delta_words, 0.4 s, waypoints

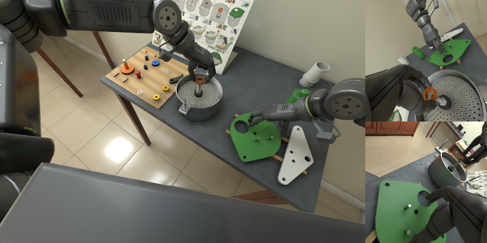R 270 422 214, 12 99 -6, -86 13 50, 81, tips 12 -11 103, 20 89 104, 5 90 105, -8 34 55, -18 33 50. L 58 349 362, 4 100 -1, -100 4 9, 24, tips 13 -21 104, 20 -58 105, 5 -58 105, -8 -36 48, -18 -35 43. Base. Head 10 60. Camera 487, 0 87 50, 100 0 0

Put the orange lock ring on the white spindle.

R right 0t500500500i500500500m500500500l500500500 L right 1 down 23 tipright 1 close 15t500489498i500505498m500506498r500501501l500500500 B500500500
